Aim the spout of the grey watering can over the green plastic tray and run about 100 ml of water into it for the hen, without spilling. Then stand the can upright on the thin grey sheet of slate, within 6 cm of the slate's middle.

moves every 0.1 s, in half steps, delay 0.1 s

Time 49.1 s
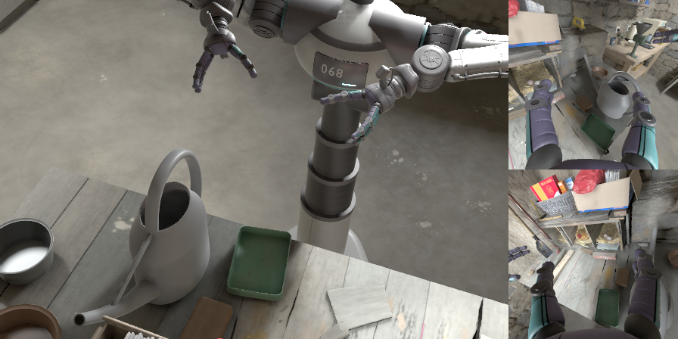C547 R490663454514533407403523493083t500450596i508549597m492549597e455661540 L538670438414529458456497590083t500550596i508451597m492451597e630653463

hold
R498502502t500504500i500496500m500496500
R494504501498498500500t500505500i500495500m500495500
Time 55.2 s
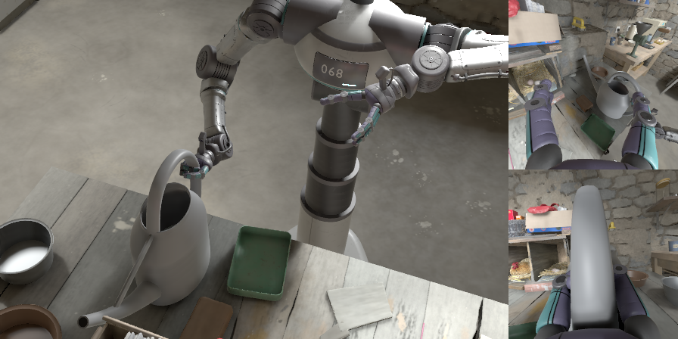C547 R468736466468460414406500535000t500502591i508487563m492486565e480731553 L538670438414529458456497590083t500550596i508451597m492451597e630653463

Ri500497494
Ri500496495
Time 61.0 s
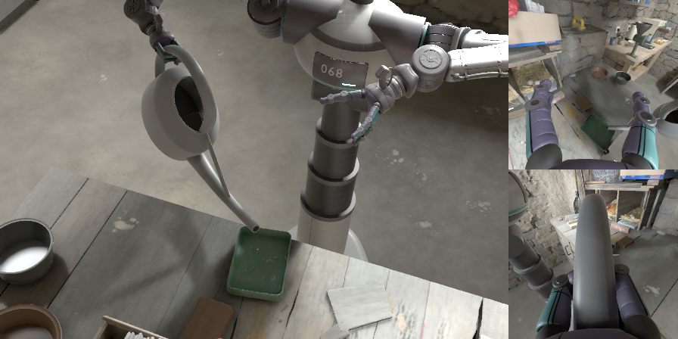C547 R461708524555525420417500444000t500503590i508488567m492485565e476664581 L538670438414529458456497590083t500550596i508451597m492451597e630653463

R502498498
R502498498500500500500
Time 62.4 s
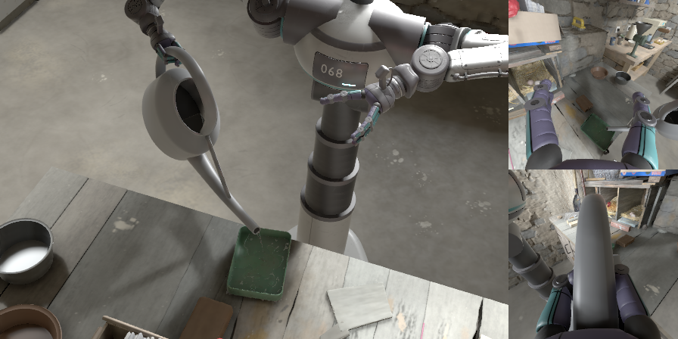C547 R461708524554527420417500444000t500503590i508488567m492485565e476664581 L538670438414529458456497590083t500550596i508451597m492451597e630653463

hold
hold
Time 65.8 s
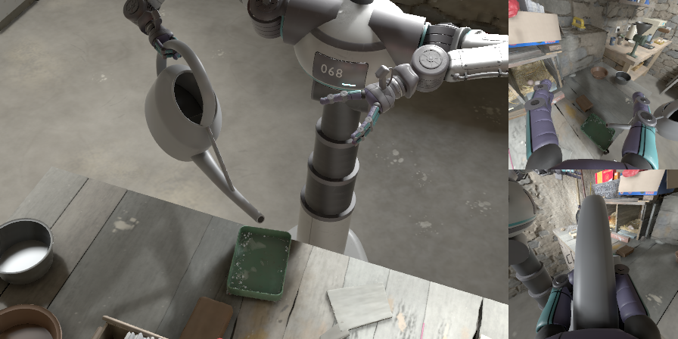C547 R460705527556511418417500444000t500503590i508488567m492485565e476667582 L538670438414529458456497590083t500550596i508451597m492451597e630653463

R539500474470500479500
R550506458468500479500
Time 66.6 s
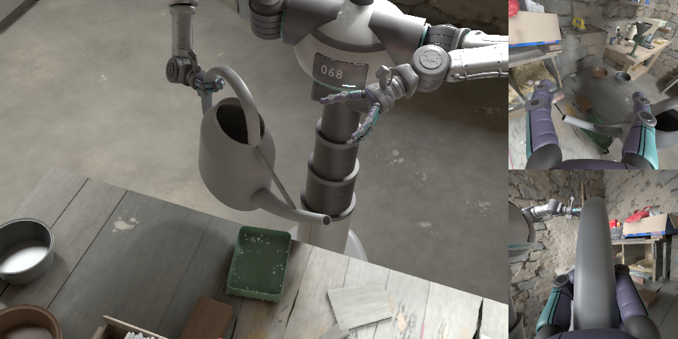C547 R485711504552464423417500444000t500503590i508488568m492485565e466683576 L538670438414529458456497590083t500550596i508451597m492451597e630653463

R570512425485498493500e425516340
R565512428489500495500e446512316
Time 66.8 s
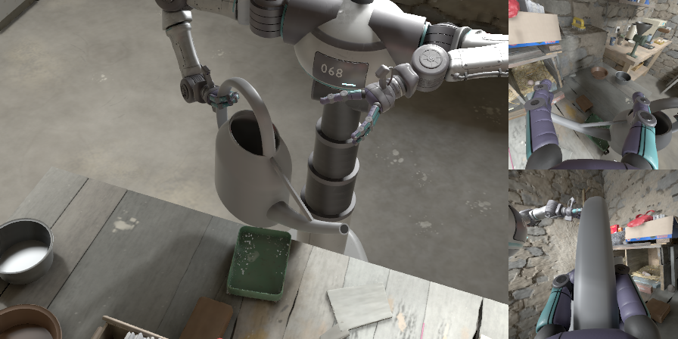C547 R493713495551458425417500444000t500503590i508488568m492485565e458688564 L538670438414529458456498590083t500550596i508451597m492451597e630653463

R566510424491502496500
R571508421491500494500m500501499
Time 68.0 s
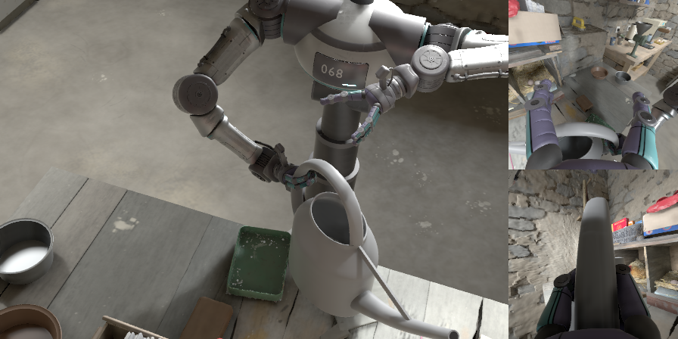C547 R533725450550452428417500444000t500503589i508489568m492486564e472708498 L538670438414529458456497590083t500550596i508451597m492451597e630653463

R526524465m500500501
R521522472
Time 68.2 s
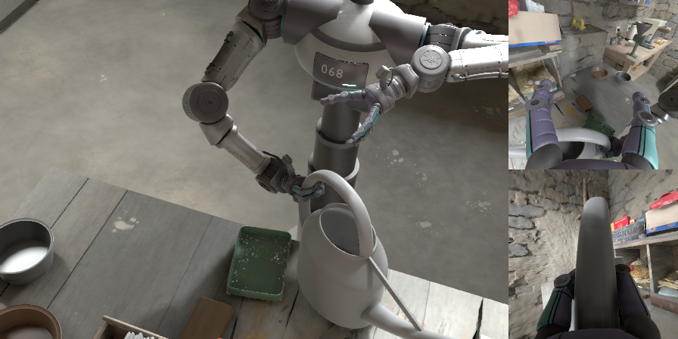C547 R536729446549451428418500443000t500504589i508489568m492487565e477711495 L538670438414529458456497590083t500550596i508451597m492451597e630653463

R514520481m500498500
R508516490m500497499
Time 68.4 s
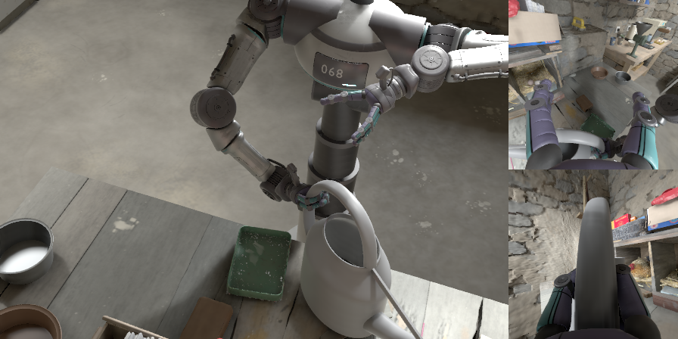C547 R538732443549451428417500444000t500504589i508489568m492487565e481713494 L538670438414529458456497590083t500550596i508451597m492451597e630653463

R503512495
R502508498
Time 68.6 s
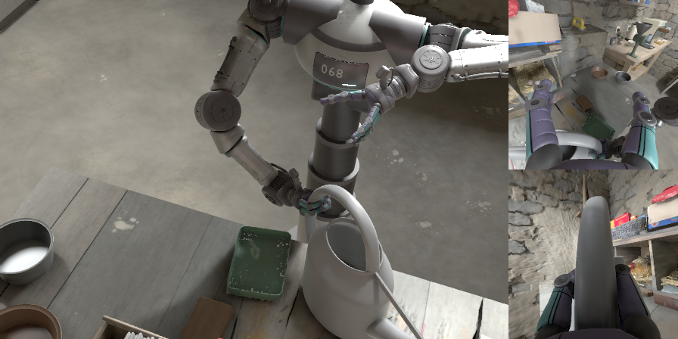C547 R539734442549451428417500444000t500504589i508488568m492486566e484715493 L538670438414529458456497590083t500550596i508451597m492451597e630653463

R502504500
R500504500
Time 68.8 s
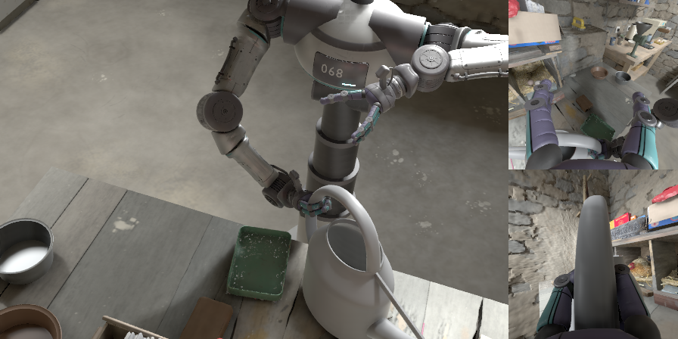C547 R539734442549451428417500444000t500504589i508488568m492486566e485716493 L538670438414529458456498590083t500550596i508451597m492451597e630653463

Rm500500498
Rm500500497
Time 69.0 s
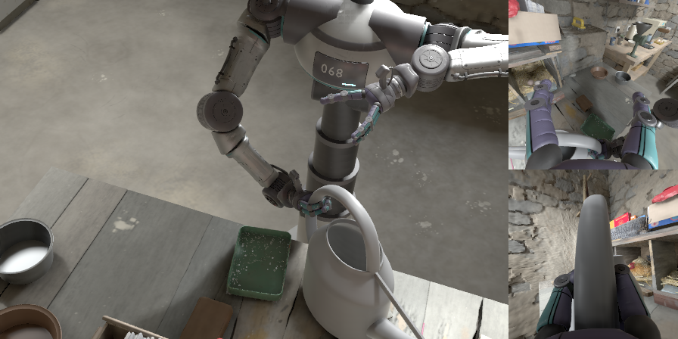C547 R539734442549451428417500444000t500504589i508488568m492486566e485716493 L538670438414529458456497590083t500550596i508451597m492451597e630653463

Rm500500496
Rm500499496
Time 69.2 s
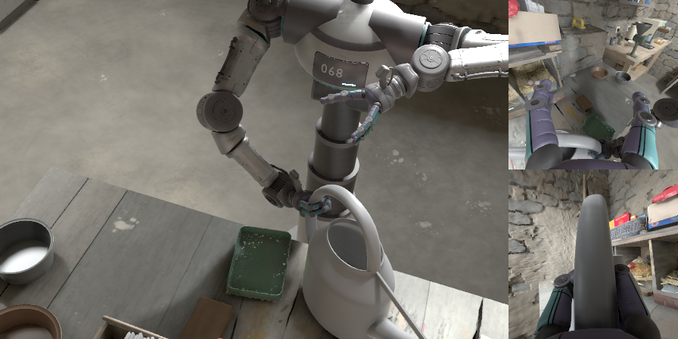C547 R539734442549451428417499444000t500504589i508488568m492487565e485716493 L538670438414529458456497590083t500550596i508451597m492451597e630653463

Rm500497496
Rm500496496
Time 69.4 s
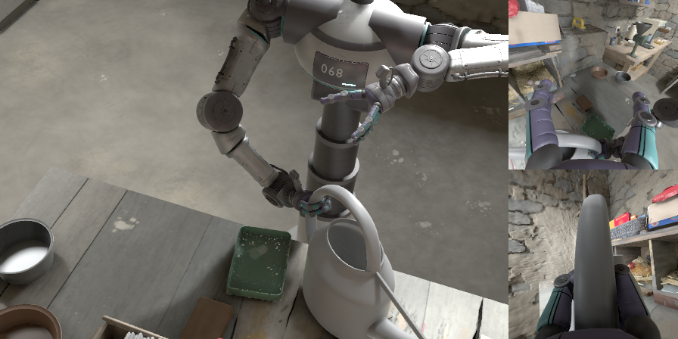C547 R539734442549451428417499444000t500504589i508488568m492487564e485716493 L538670438414529458456497590083t500550596i508451597m492451597e630653463

hold
hold
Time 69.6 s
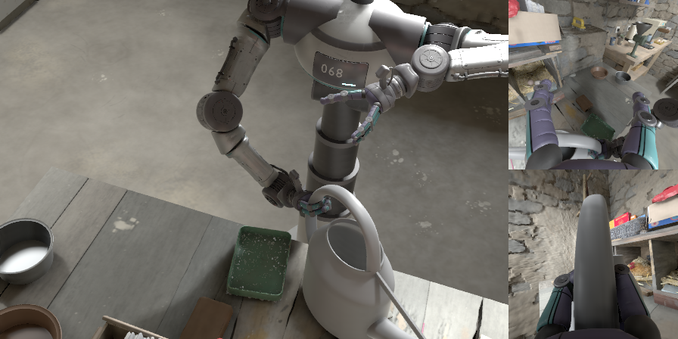C547 R539734442549451428417499444000t500504589i508488568m492486563e485716493 L538670438414529458456497590083t500550596i508451597m492451597e630653463

hold
hold
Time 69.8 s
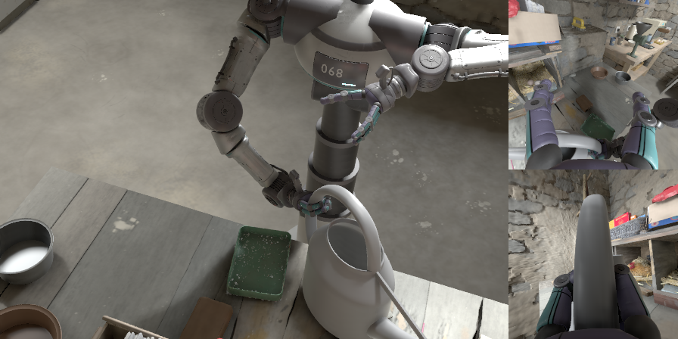C547 R539734442549451428417499444000t500504589i508488568m492486563e485716493 L538670438414529458456497590083t500550596i508451597m492451597e630653463

hold
hold
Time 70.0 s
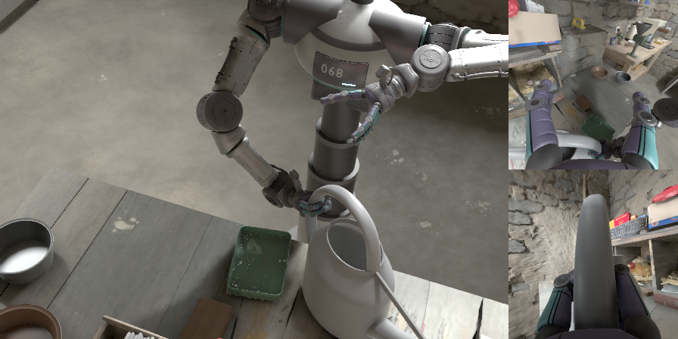C547 R539734442549451428417499444000t500504589i508488568m492486563e485716493 L538670438414529458456497590083t500550596i508451597m492451597e630653463

hold
hold
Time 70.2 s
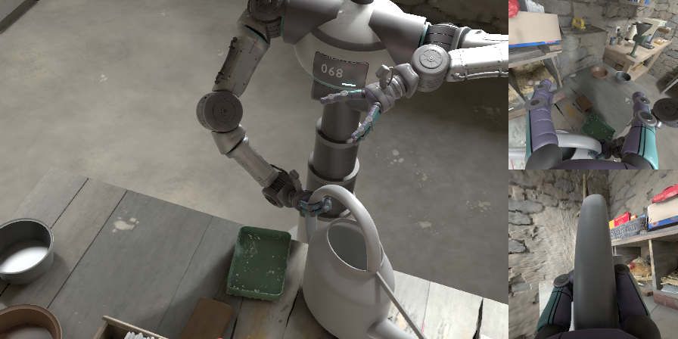C547 R539734442549451428417499444000t500504589i508488568m492486563e485716493 L538670438414529458456497590083t500550596i508451597m492451597e630653463

hold
hold
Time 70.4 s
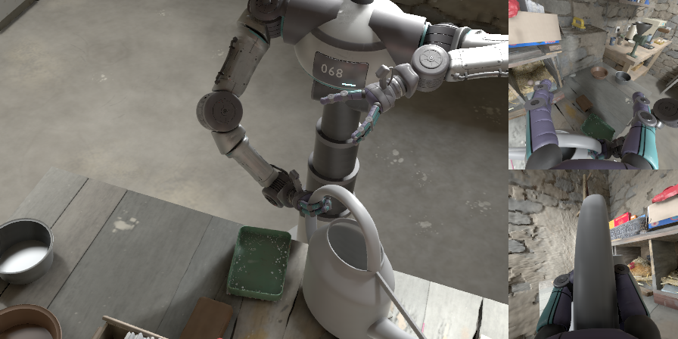C547 R539734442549451428417499444000t500504589i508488568m492486563e485716493 L538670438414529458456497590083t500550596i508451597m492451597e630653463

hold
hold
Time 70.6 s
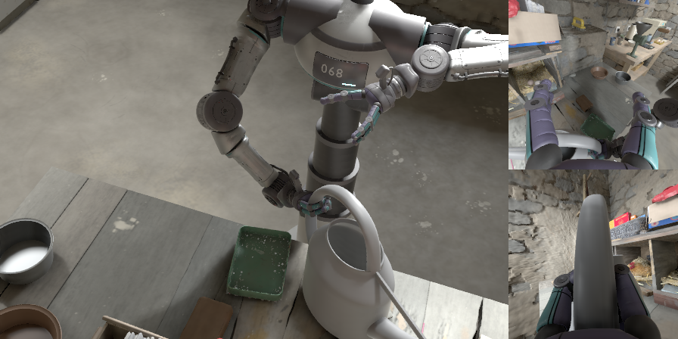C547 R539734442549451428417499444000t500504589i508488568m492486563e485716493 L538670438414529458456497590083t500550596i508451597m492451597e630653463

hold
hold
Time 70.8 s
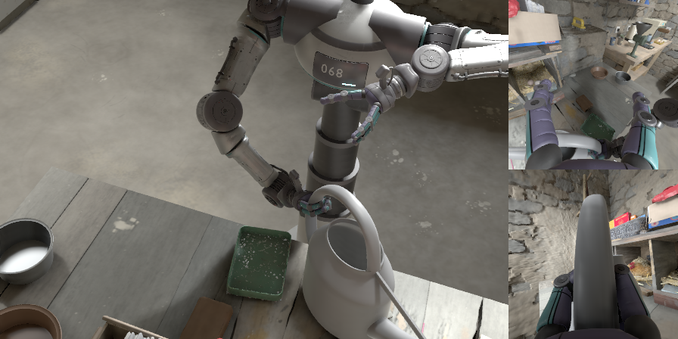C547 R539734442549451428417499444000t500504589i508488568m492486563e485716493 L538670438414529458456497590083t500550596i508451597m492451597e630653463

hold
hold
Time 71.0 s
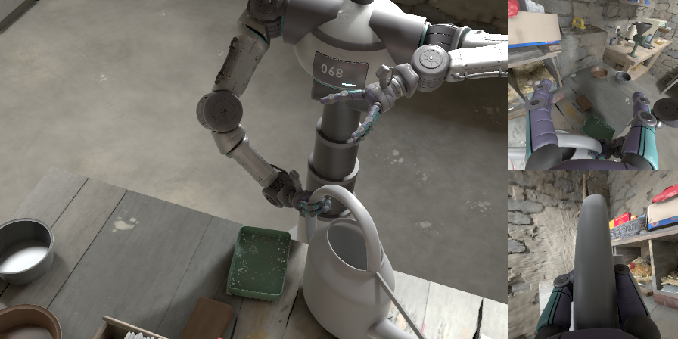C547 R539734442549451428417499444000t500504589i508488568m492486563e485716493 L538670438414529458456497590083t500550596i508451597m492451597e630653463

hold
hold
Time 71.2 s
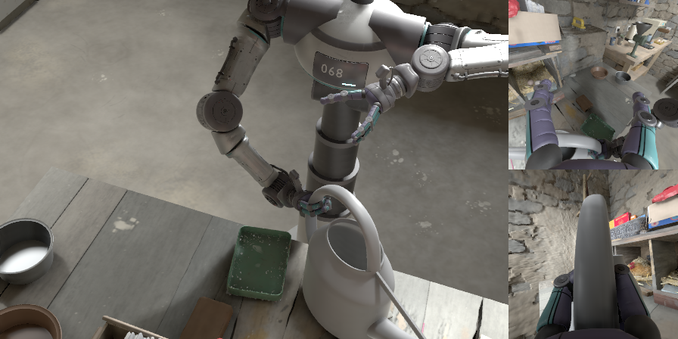C547 R539734442549451428417499444000t500504589i508488568m492486563e485716493 L538670438414529458456497590083t500550596i508451597m492451597e630653463

Rt500492505i500503512m500502512
Rt500479505i500507514m500506515
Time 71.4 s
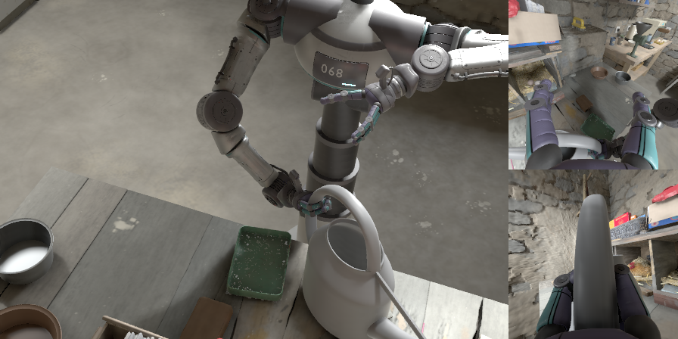C547 R539734442549451428417499444000t500503590i508488568m492486564e485716493 L538670438414529458456497590083t500550596i508451597m492451597e630653463

Rt500471506i500517518m500515519
Rt500461503i500521516m500519518
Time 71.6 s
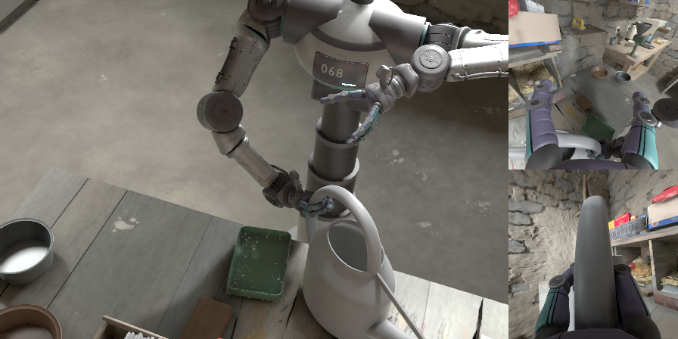C547 R539734442549451428417499444000t500491594i508491578m492488574e485716493 L538670438414529458456497590083t500550596i508451597m492451597e630653463

R500506500500500498500i500524513m500522515
Ri500527509m500525511
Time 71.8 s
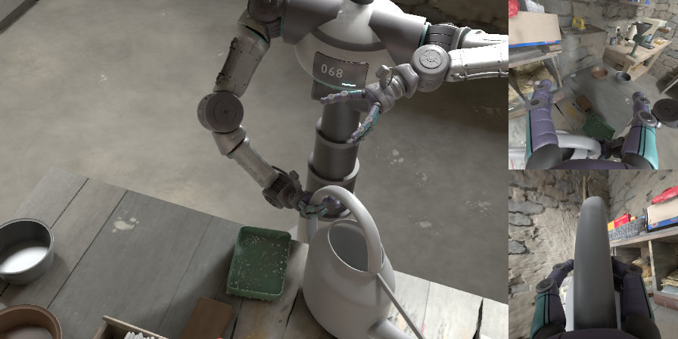C547 R539734442549450428417500444021t500469598i508503588m492500585e485716493 L538670438414529458456497590083t500550596i508451597m492451597e630653463

Ri500525506m500527508
Ri500521503m500523505
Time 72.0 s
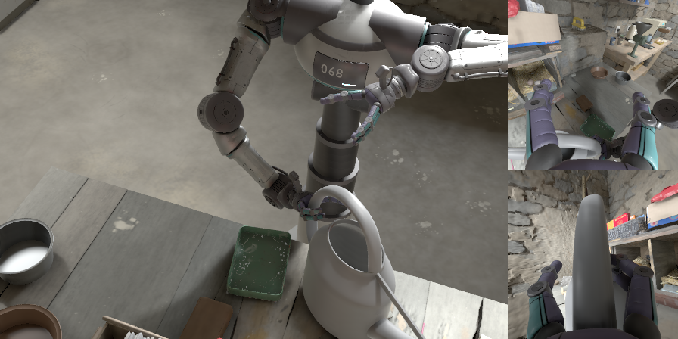C547 R539735442549450428417500444047t500458597i508519594m492514592e485716493 L538670438414529458456497590083t500550596i508451597m492451597e630653463

Ri500516502m500518503
Ri500512501m500514501
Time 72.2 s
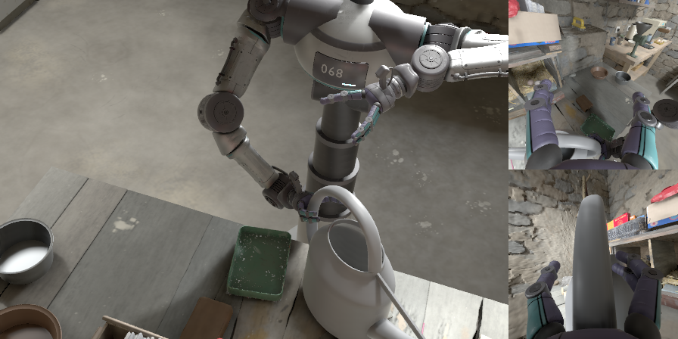C547 R539735442549450428417500444062t500457596i508531596m492528596e485716493 L538670438414529458456497590083t500550596i508451597m492451597e630653463

Ri500509501m500512501
hold
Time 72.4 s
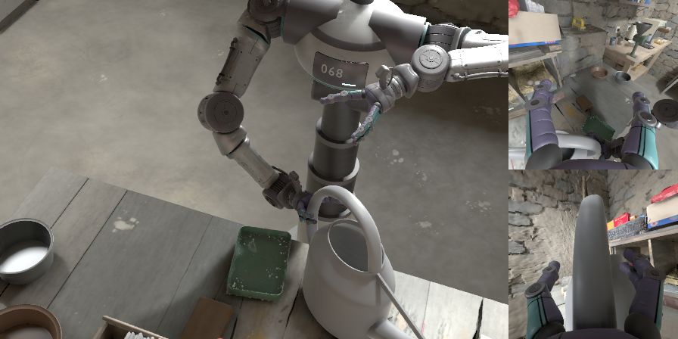C547 R539735442549450428417500444069t500457596i508539597m492536596e485716493 L538670438414529458456497590083t500550596i508451597m492451597e630653463

hold
hold
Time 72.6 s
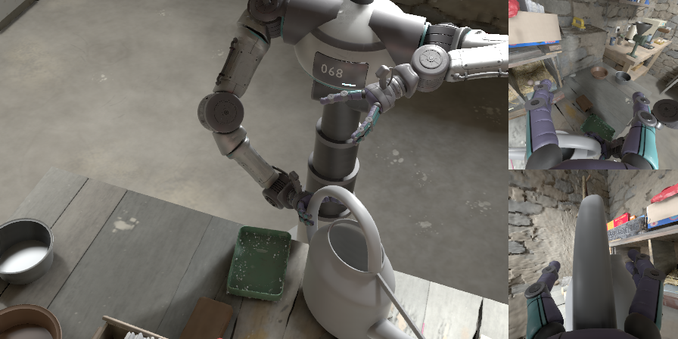C547 R539735442549450428417500444074t500457596i508542597m492542597e485716493 L538670438414529458456497590083t500550596i508451597m492451597e630653463

hold
R500500502
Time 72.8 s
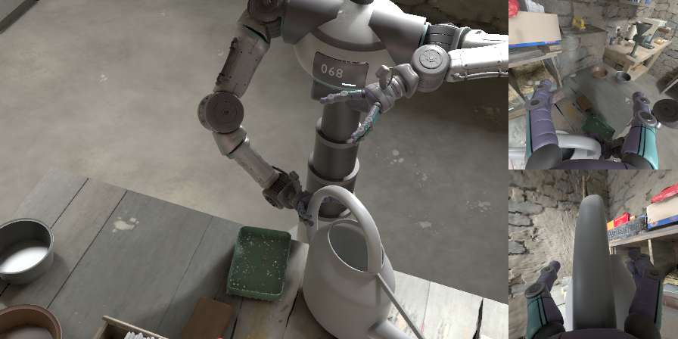C547 R539735442549450428417500444074t500457596i508543597m492543597e485716493 L538670438414529458456497590083t500550596i508451597m492451597e630653463

R496498507502502502500
R490496516505504505500
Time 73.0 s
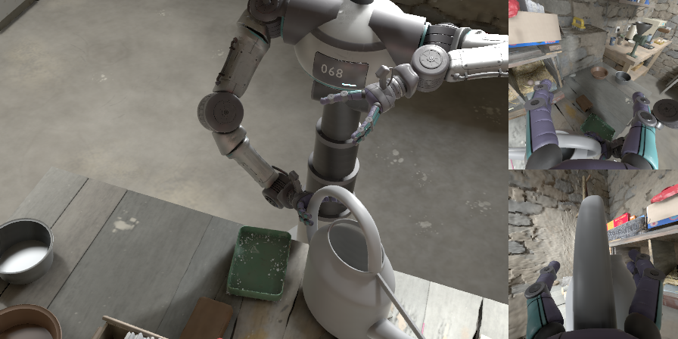C547 R539735442549450428417500444074t500457596i508543597m492543597e485716493 L538670438414529458456497590083t500550596i508451597m492451597e630653463

R482494527509506506500
R475488538513508507500
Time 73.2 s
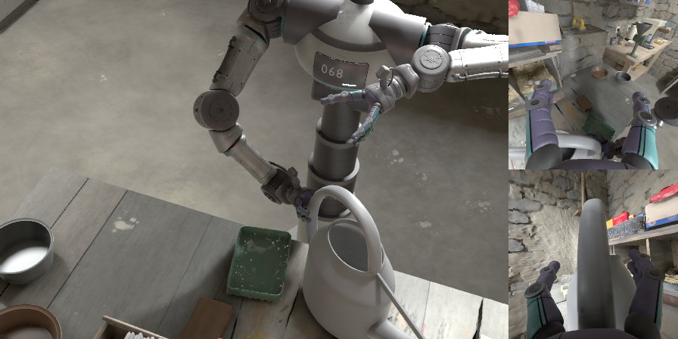C547 R538734444548453426416500446074t500457596i508543597m492543597e483715494 L538670438414529458456497590083t500550596i508451597m492451597e630653463

R472482545516508510500
R468476550518506512500e443462528
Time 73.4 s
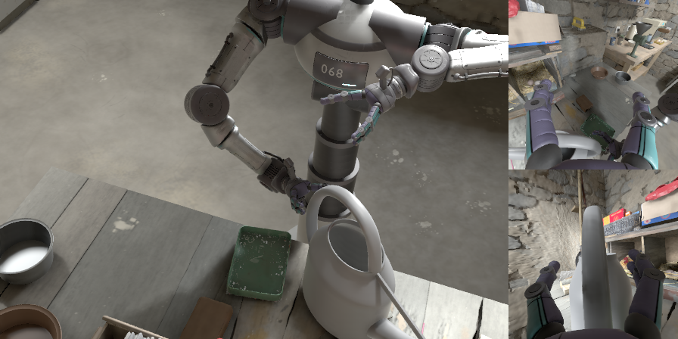C547 R535733449547459422414500448074t500457596i508543597m492543597e478714497 L538670438414529458456497590083t500550596i508451597m492451597e630653463

R468472554520504513500
R471472549520502511500
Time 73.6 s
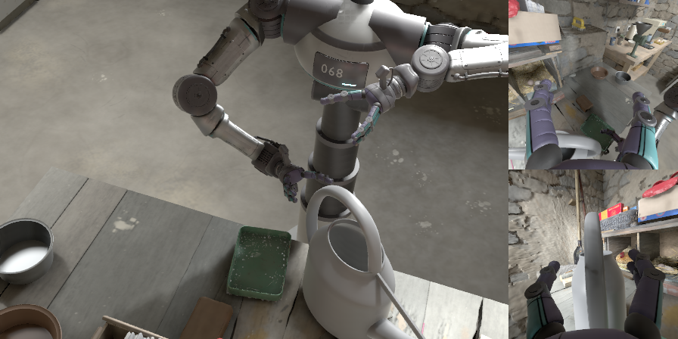C547 R531730455547467418413500450074t500457596i508543597m492543597e471710500 L538670438414529458456497590083t500550596i508451597m492451597e630653463

R477474540516500510500
R486480528509500506500
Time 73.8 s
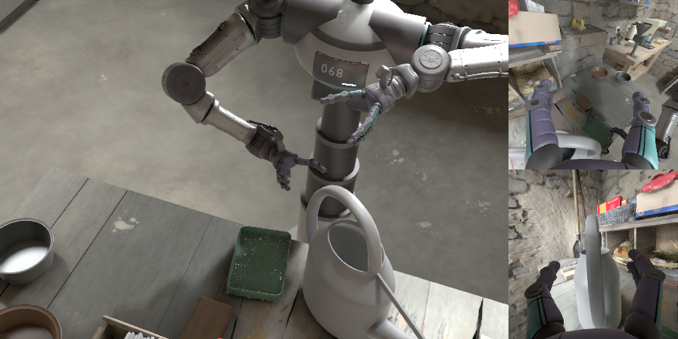C547 R528727460548475416413500451074t500457596i508543597m492543597e465705504 L538670438414529458456497590083t500550596i508451597m492451597e630653463

R493488515505500503500
R499496506
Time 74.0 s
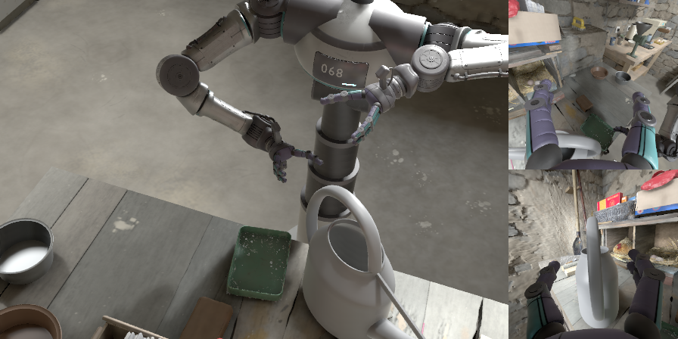C547 R527726462548479415413500451074t500457596i508543597m492543597e462702507 L538670438414529458456497590083t500550596i508451597m492451597e630653463

hold
R500500500
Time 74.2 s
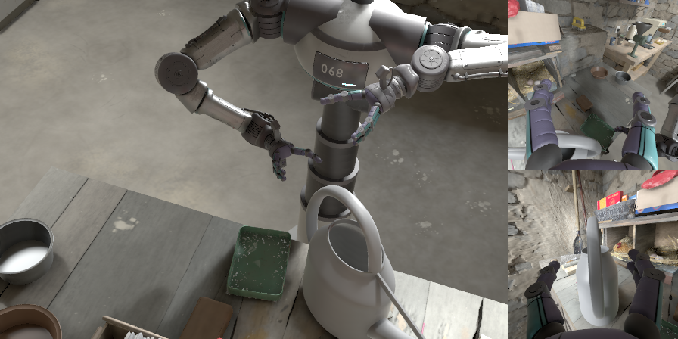C547 R527725463548480415413500451074t500457596i508543597m492543597e462701508 L538670438414529458456497590083t500550596i508451597m492451597e630653463

hold
hold
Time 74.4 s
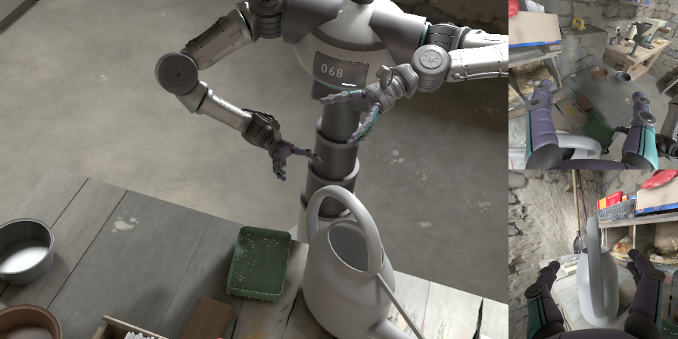C547 R527725463548480415413500451074t500457596i508543597m492543597e462702508 L538670438414529458456497590083t500550596i508451597m492451597e630653463

hold
hold
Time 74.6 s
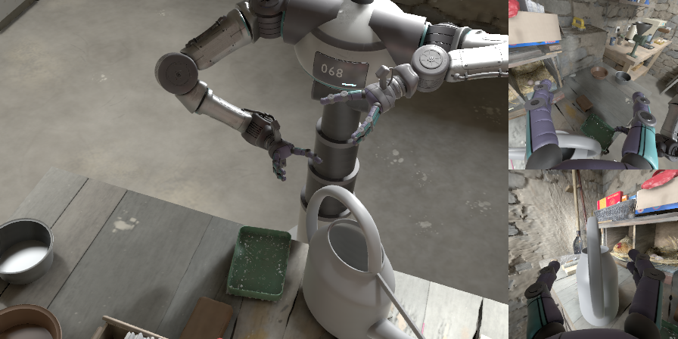C547 R527725462548480415413500451074t500457596i508543597m492543597e462701508 L538670438414529458456497590083t500550596i508451597m492451597e630653463

hold
hold
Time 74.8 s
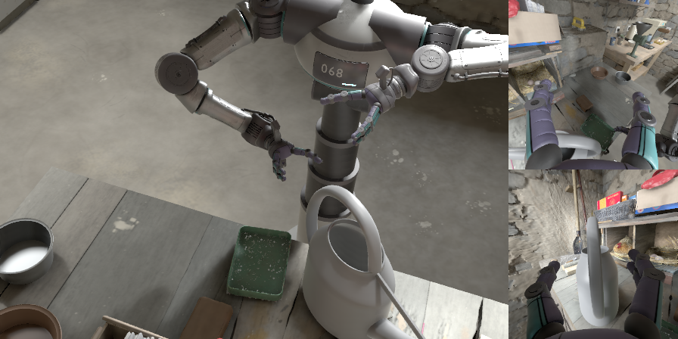C547 R527725462548479415413500451074t500457596i508543597m492543597e462701508 L538670438414529458456497590083t500550596i508451597m492451597e630653463

hold
hold
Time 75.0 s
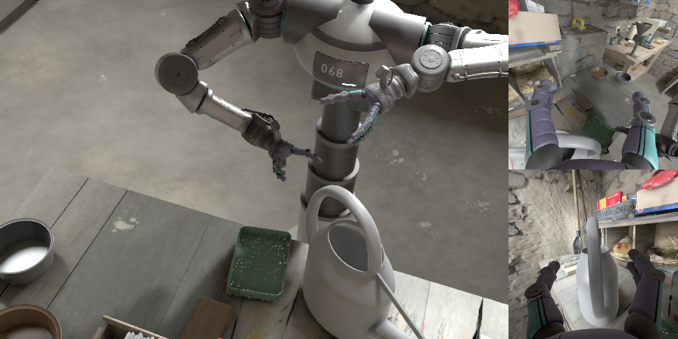C547 R527725462548479415413500451074t500457596i508543597m492543597e462701508 L538670438414529458456497590083t500550596i508451597m492451597e630653463

hold
hold
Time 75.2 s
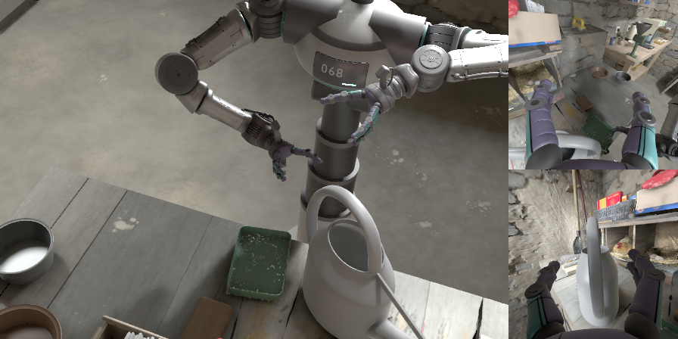C547 R527725462548479415413500451074t500457596i508543597m492543597e462701508 L538670438414529458456497590083t500550596i508451597m492451597e630653463

hold
hold
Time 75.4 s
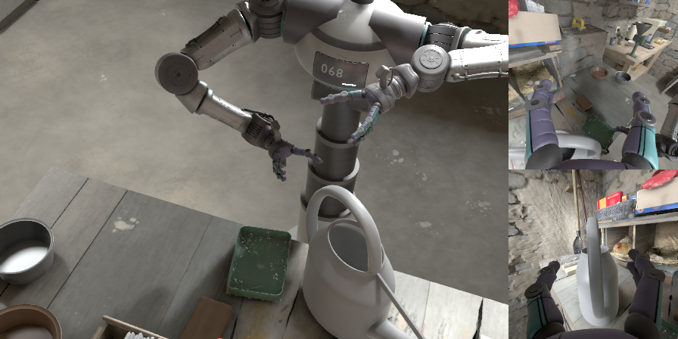C547 R527725462548479415413500451074t500457596i508543597m492543597e462701508 L538670438414529458456497590083t500550596i508451597m492451597e630653463

hold
hold
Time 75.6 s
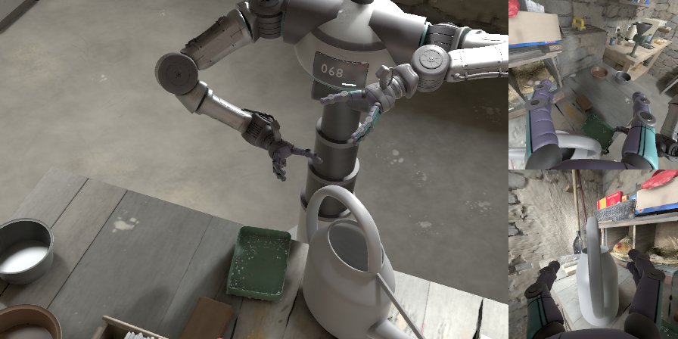C547 R527725462548479415413500451074t500457596i508543597m492543597e462701508 L538670438414529458456497590083t500550596i508451597m492451597e630653463

hold
hold
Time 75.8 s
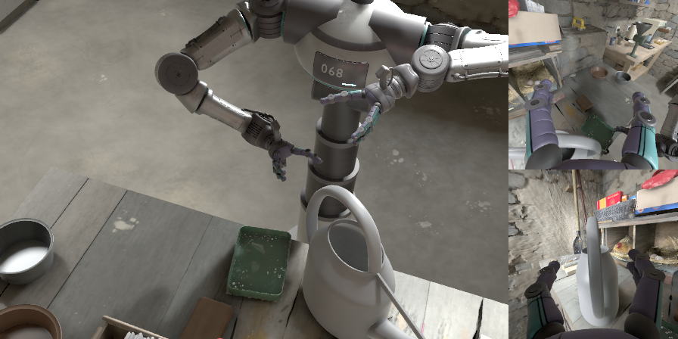C547 R527725462548479415413500451074t500457596i508543597m492543597e462701508 L538670438414529458456497590083t500550596i508451597m492451597e630653463

hold
hold
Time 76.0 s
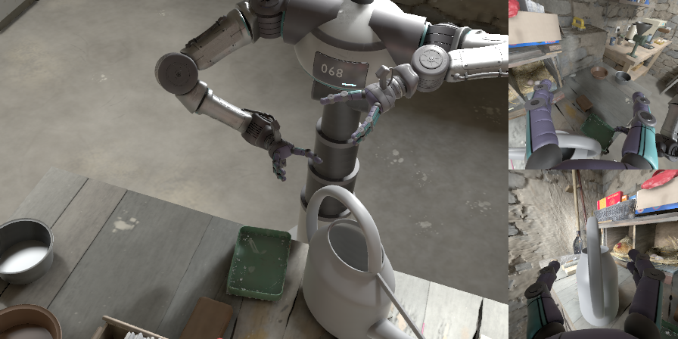C547 R527725462548479415413500451074t500457596i508543597m492543597e462701508 L538670438414529458456497590083t500550596i508451597m492451597e630653463

hold
hold
